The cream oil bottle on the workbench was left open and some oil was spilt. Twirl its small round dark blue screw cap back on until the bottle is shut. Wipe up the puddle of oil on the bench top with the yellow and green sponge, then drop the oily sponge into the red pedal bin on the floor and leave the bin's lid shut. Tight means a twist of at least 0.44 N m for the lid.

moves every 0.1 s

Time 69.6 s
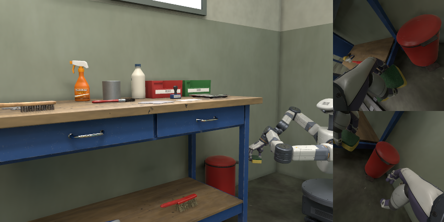C506 R694636766499600500406500534054t515512624i524582625m507582625r490540566l478539559e769571823 L654639721500600499599500485049t516489625i521425626m504426625r487429622l472429609e670605636

R500516500e502519500 L500516500e500518500
R500513500e502516500 L500512500e500515501
R500510500e501511500 L500509500e500510501
R500506500e500506500 L500507500e500506500
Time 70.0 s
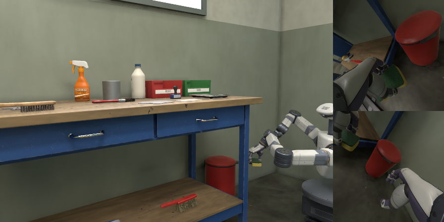C506 R694640766499600500406500534054t515512624i524582625m507582625r490540566l478539559e770578823 L654644721500600499599500485049t516489625i521425626m504426625r487429622l472429609e670612636

hold
hold
hold
hold
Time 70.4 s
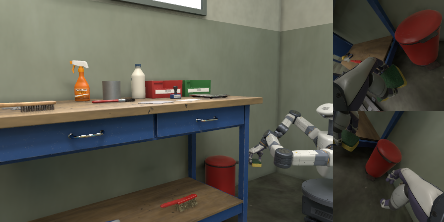C506 R694641766499600500406500534054t515512624i524582625m507582625r490540566l478539559e770578823 L654645721500600499599500485049t516489625i521425626m504426625r487429622l472429609e670612636

Rt504502501i500503500
Rt528516500i500512499m500509502r500499504l500500501
Rt549539488i502541489m499532500r499505529l501498511
Rt549560470i502551478m498553490r494542553l494518539
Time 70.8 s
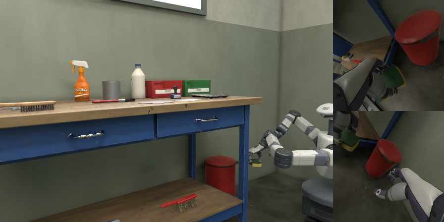C506 R694641766499600500406500534054t544528624i525599624m507595628r491539575l479538562e770578823 L654645721500600499599500485049t516489625i521425626m504426625r487429622l472429609e670612636

Rt521568456m498556478r488593533l482560539
Rt491556461i500518486m498537478r490593503l479578515
Rt483531478i500509491r499555483l484560489
Rt490509495i499503497m500500499r503516489l495526485
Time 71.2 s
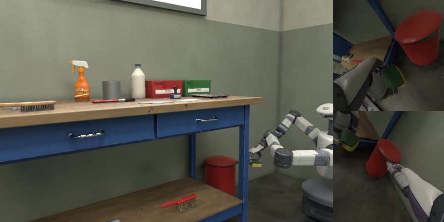C506 R694641766499600500406500534029t560602575i526640600m504651604r480637605l458616592e770578823 L654645721500600499599500485049t516489625i521425626m504426625r487429622l472429609e670612636

Rt497494506i494483514m500478515r503500500l500507493
Rt495480512i491448528m499432519r503460516l503485509
Rt485467512i492422523m501404486r506415501l511443511
Rt472458502i497429507m502423458r507413464l518424484
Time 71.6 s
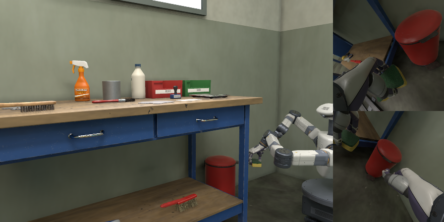C506 R694641766499600500406500534000t547577589i516577629m504561611r486571615l465578603e770578823 L654645721500600499599500485049t516489625i521425626m504426625r487429622l472429609e670613636

Rt472463493i500461498m503464458r506449449l515444462
Rr502486464l511478465
Rt490490497i500498500m500498493
Rt493496497m500500494r500499495l501499494
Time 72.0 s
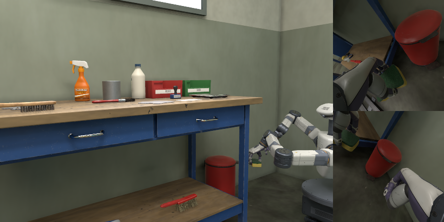C506 R694641766499600500406500534000t524546583i517550625m506543578r490540568l478538564e770578823 L654645721500600499599500485049t516489625i521425626m504426625r487429622l472429609e670613636

R497506501500502501500t497498498i500498499l500500496 L500499502501500500500
R490519502501506502500t498498497i500498500l500501497 L500498505503500501500
R482533503502510503500 L499497509505501503500
R475544504502513505500t499500499i500499500 L499496511506501503500
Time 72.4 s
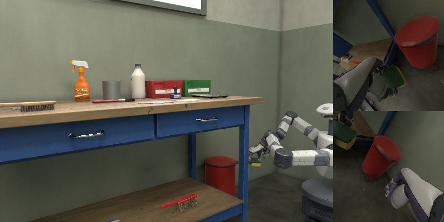C506 R688651767496600502410495544000t521544580i517547624m506544575r490540566l478539560e762580821 L654644724497600505599503485049t516489625i521425626m504426625r487429622l472429609e670613636

R472550506502515506500 L499495514508501504500
R471552506502516506500e453521483 L499494517509502505500
R471553505502517507500i500501500e452526479 L499493519510502505500
R470552505503517507500e455534479 L498492520512502505500
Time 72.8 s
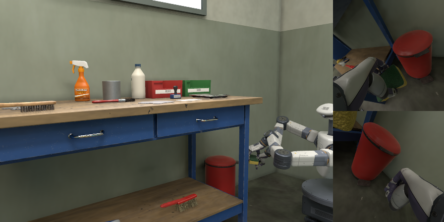C506 R675674770488599507424486564000t521544581i517547624m506544575r490540566l478539560e742590814 L653641732491598519598513483049t516489625i521425626m504426625r487429622l472429609e670614638

R470552505503516507500e459540478 L498493520512502505500
R470552505503516507500i500499500e462541474 L498493519512502505500
R471552505502517506500 L499493519511502506500
R471553505502517506500i500499500 L499494518510502505500
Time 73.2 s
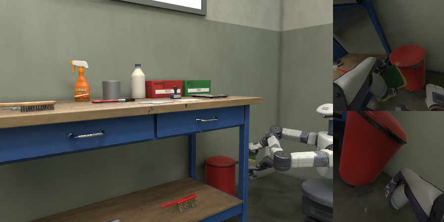C506 R662697772482597514444478580000t521544581i517547624m506544575r490540566l478539560e726608803 L652637742483592535596524483049t516489625i521425626m504426625r487429622l472429609e670617640

R470553505503516507500i500501500 L499495515509501504500
R471551505503516506500 L498496512507501503500
R475545505502514505500 L499497510506501503500
R481534504502511505500i500502501 L499497508504501502500
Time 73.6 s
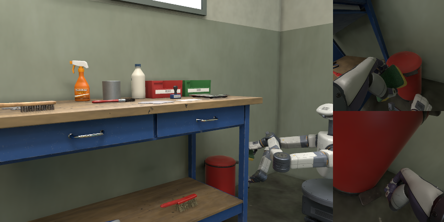C506 R651716774478595521463472588000t521544580i518546624m506544575r490540566l478539560e717628789 L651636747480588544594529484049t516489625i521425626m504426625r487429622l472429609e670620641

R487521502501507503500i500502501 L500498505503500501500
R494509501 L500499502502500501500
hold
hold
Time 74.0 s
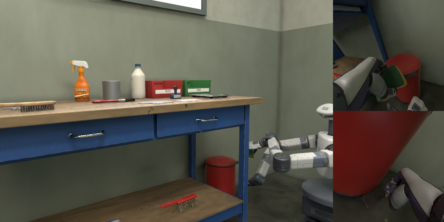C506 R648722775477594524469470590000t521544581i518548625m506544575r490540566l478539560e716634784 L651635748479586547594531485049t516489625i521425626m504426625r487429622l472429609e670621642

hold
hold
hold
R499499500
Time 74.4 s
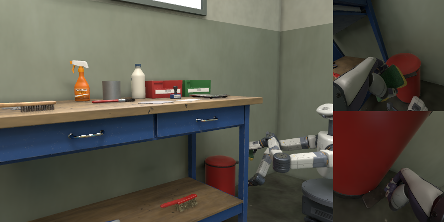C506 R648722775477594524469470590000t521544581i518548625m506544575r490540566l478539560e716634784 L651635748479586547594531485049t516489625i521425626m504426625r487429622l472429609e670621642

hold
R499500500
hold
hold
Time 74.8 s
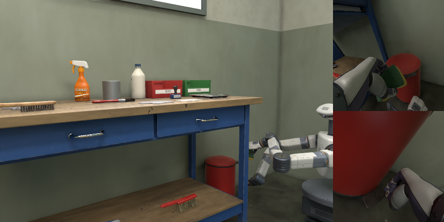C506 R648721775477594524469470590000t521544581i518548625m506544575r490540566l478539560e716633784 L651635748479586547594531485049t516489625i521425626m504426625r487429622l472429609e670621642

R498513500
R496525501
R496529501
R497525501
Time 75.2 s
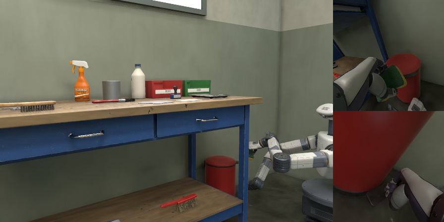C506 R646731775477594524469470590000t521544581i518548625m506544575r490540566l478539560e716640779 L651635748479586547594531485049t516489625i521425626m504426625r487429622l472429609e670621642

R498519501
R499513500
R500511500
R500511500
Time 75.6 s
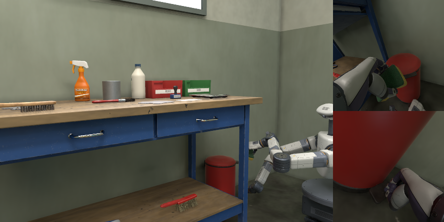C506 R645736775476594524470469590000t521544581i518547624m506544575r490540566l478539560e717645776 L651635748479586547594531485049t516489625i521425626m504426625r487429622l472429609e670621642

R501513500
R501518499i499502500
R502521499
R502523498i499502501
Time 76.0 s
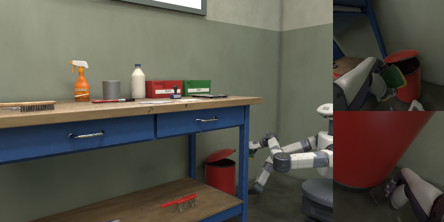C506 R645739776476594525470469590000t521544581i517546624m506544575r490540566l478539560e717647774 L651635748479586547594531485049t516489625i521425626m504426625r487429622l472429609e670621642

R502523498i499502501
R503523498499500499500
Ri500501500
R503513499i499502501
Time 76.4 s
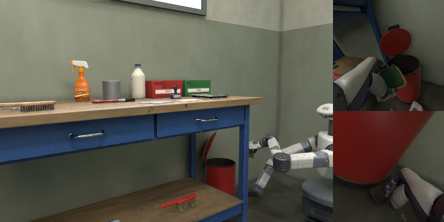C506 R645743775476594525470469590000t521544581i517548624m506544575r490540566l478539560e718651771 L651635748479586547594531485049t516489625i521425626m504426625r487429622l472429609e670621642

hold
Ri499503501
Ri499502501 L497502502
L488504512e500497508
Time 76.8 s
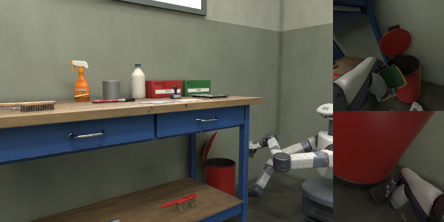C506 R645743775475594525470469590000t521544581i517548624m506544575r490540566l478539560e718651771 L650635749479586547594531485049t516489625i521425626m504426625r487429622l472429609e670621642

Ri500501500 L478506523e501498519
L470507532e502500528
Ri499503501 L465509537e503499532
L464510539
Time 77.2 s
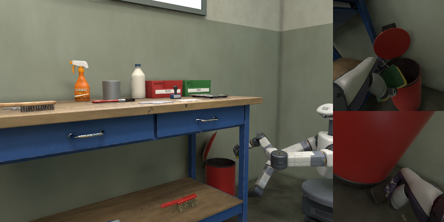C506 R645743775475594525470468590000t521544580i517547624m506544575r490540566l478539560e718651771 L637638763479586546594531484049t516489625i521425626m504426625r487429622l472429609e670620653

L465510536
L470511531
L475512526
L478513524
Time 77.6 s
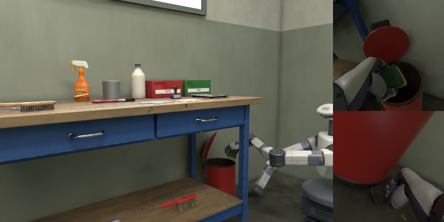C506 R645743775475594525470469590000t521544581i517548625m506544575r490540566l478539560e718651771 L624643776479586546594531484049t516489625i521425626m504426625r487429622l472429609e674621667

L479514523e510498527
L481513520e510494525
L483511517e510493522
L490508510e506496515
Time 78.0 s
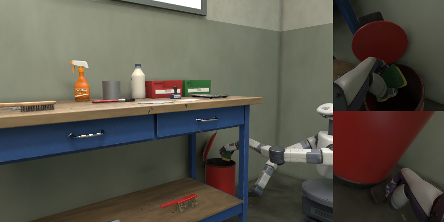C506 R645743775475594525470469590000t521544581i517548624m506544575r490540566l478539560e718651770 L617647784479586546594531484049t516489625i521425626m504426625r487429622l472429609e678619678

Le502499504
L499501501
hold
hold
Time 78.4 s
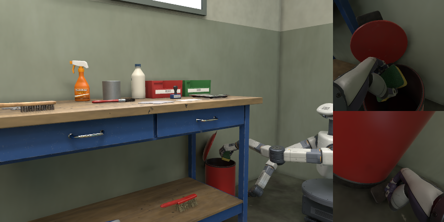C506 R645743775475594525470469590000t521544581i517548624m506544575r490540566l478539560e718651770 L616647784479586547594531485049t516489625i521425626m504426625r487429622l472429609e678619679

hold
hold
L499502500
L499503500
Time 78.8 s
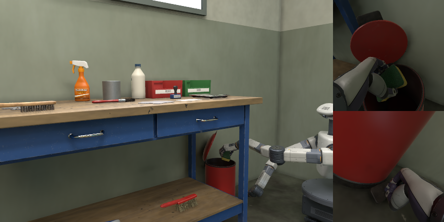C506 R645743775475594525470469590000t521544581i517548624m506544575r490540566l478539560e718651770 L616647784479586547594531485049t516489625i521425626m504426625r487429622l472429609e678619679

hold
Ri499503501 L499502500
hold
hold
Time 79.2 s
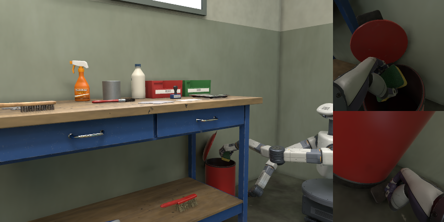C506 R645743775475594525470469590000t521544581i517548624m506544575r490540566l478539560e718651770 L616648784479586547594531485049t516489625i521425626m504426625r487429622l472429609e678619679

Lt499496500i499500500m500499500r501500500l500498501
Lt499502500i500492500m500491500r500490501l500492501
Lt499509500i500484500m500483500r500483501l500479499
Lt499510500i500484500m500483500r500483500l500479497
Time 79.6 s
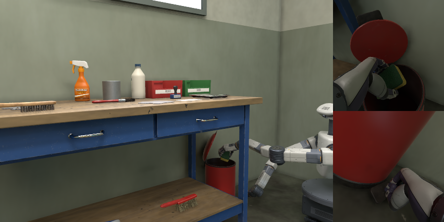C506 R645743775475594525470469590000t521544581i517548625m506544575r490540566l478539560e718651770 L616648784479586547594531485067t515495625i521412626m504413626r487416623l472413610e678619679

Lt499509499m500488499r501484498
Lt500504499r500491499
L505498495m500499500r500496499e495494491
L515492484e488492475
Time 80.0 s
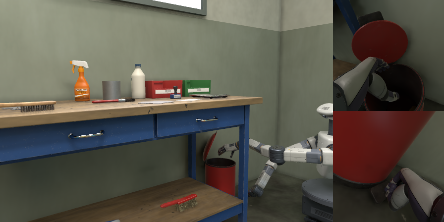C506 R645743775475594525470469590000t521544581i517548625m506544575r490540566l478539560e718651770 L618646782479586547594531485080t515501624i521406626m504405625r487405621l472405607e678618678

L524487473e484493462
L531486466e484491458
L536486462
L538487460
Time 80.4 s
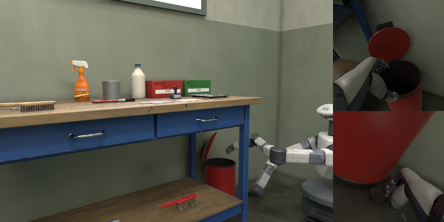C506 R645743775475594525470469590000t521544581i517548625m506544575r490540566l478539560e718651771 L632640767478586547594532485080t515501624i521406626m504406625r487405621l472405607e671615660

L537490461
L537492460e495494463
L534494464
L526496473
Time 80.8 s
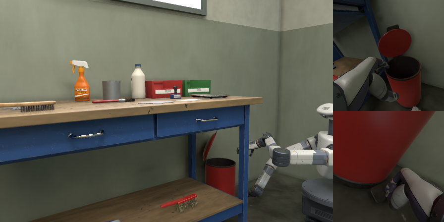C506 R645743775475594525470469590000t521544581i517548625m506544575r490540566l478539560e718651770 L648636751478586547594532485080t515501624i521406626m504406625r487405621l472405607e670613644

L516499483
L507500493
L501501499
hold
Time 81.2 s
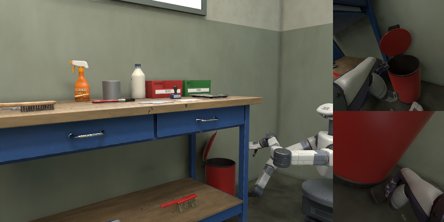C506 R645743775475594525470469590000t521544581i517548625m506544575r490540566l478539560e718651771 L651635748479586547594531485080t515501624i521406626m504406625r487405621l472405607e670613640

hold
hold
R502505500 L494496489
R502502500e501501501 L489491477e501493475
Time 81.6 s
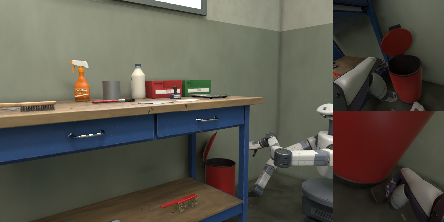C506 R645743775476594524470469590000t521544581i517549625m506544575r490540566l478539560e718651771 L649634745479586547594531485080t515501624i521406626m504406625r487405621l472405607e670613638

R502498501e500496505 L487489473
R502495501 L489490477
R500493501 L493494486
R500494500
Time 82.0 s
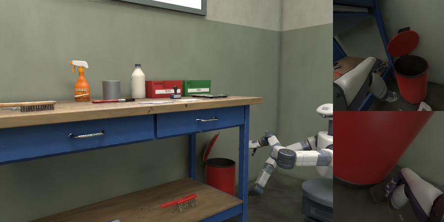C506 R646741775477594524470469590000t521544581i517550625m506544575r490540566l478539560e717649773 L646630737479586547594531485080t515501624i521406626m504406625r487405621l472405607e671611628

R500495500i500499500
R500496500
R500496501i500498499
R500497500
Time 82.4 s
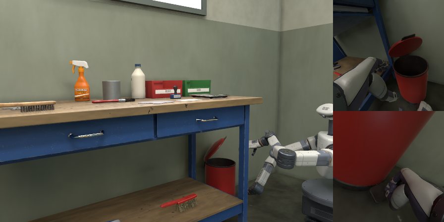C506 R646739775477594524470469590000t521544581i517549625m506544575r490540566l478539560e717647774 L646630737479586547594531485080t515501624i521406626m504406625r487405621l472405607e671611628

R500497500i500498500
R500497500
R500495500i500498500
R500492500i499500500
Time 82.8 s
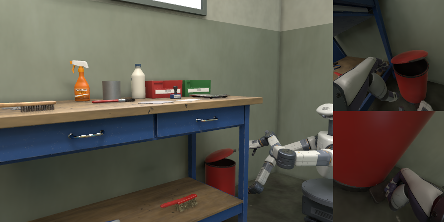C506 R646737775477594524470470590000t521544581i517547624m506544575r490540566l478539560e717646775 L646631737479586547594531485080t515501624i521406626m504406625r487405621l472405607e671611628

R502483499i500501500
R505474497
R512468488
R519469477
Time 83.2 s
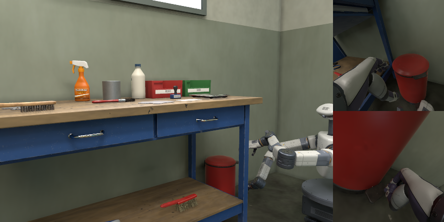C506 R650725771476594524470470590000t521544580i518546624m506544575r490540566l478539560e716638781 L646631737479586547594531485080t515501624i521406626m504406625r487405621l472405607e671611628

R523477469i500502501
R525486465
R521492470
R515494478
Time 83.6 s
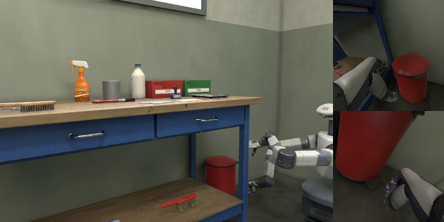C506 R659720759476594524470469590000t521544581i518547624m506544575r490540566l478539560e714633780 L646631737479586547594531485080t515501624i521406626m504406625r487405621l472405607e671611628

R508498488
R502500496
hold
hold
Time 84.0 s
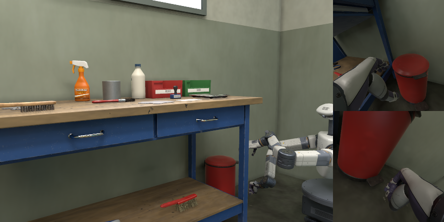C506 R661719756477594524470470590000t521544581i518548625m506544575r490540566l478539560e714633779 L646631737479586547594531485080t515501624i521406626m504406625r487405621l472405607e671611628

R500500500
hold
L500499500
R500501500
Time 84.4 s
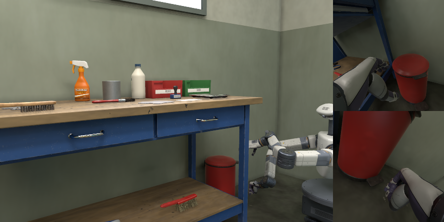C506 R661719756477594524470470590000t521544581i518548625m506544575r490540566l478539560e714633779 L646630737479586547594531485080t515501624i521406626m504406625r487405621l472405607e671611628

hold
hold
hold
hold
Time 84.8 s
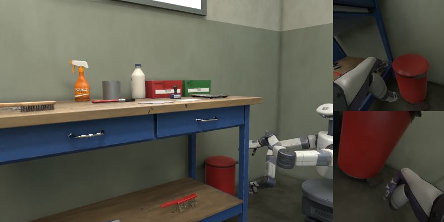C506 R661719756477594524470470590000t521544581i518548625m506544575r490540566l478539560e714634779 L646630737479586547594531485080t515501624i521406626m504406625r487405621l472405607e671611628

hold
hold
hold
hold
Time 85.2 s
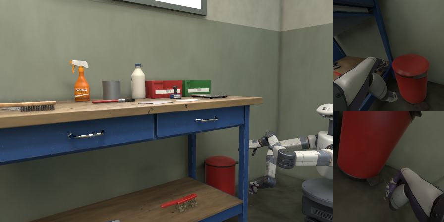C506 R661719756477594524470470590000t521544581i518548625m506544575r490540566l478539560e714634779 L646630737479586547594531485080t515501624i521406626m504406625r487405621l472405607e671611628

hold
hold
hold
hold
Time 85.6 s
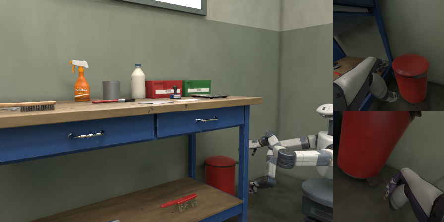C506 R661719756477594524470470590000t521544581i518548625m506544575r490540566l478539560e714634779 L646630737479586547594531485080t515501624i521406626m504406625r487405621l472405607e671611628

hold
hold
hold
hold
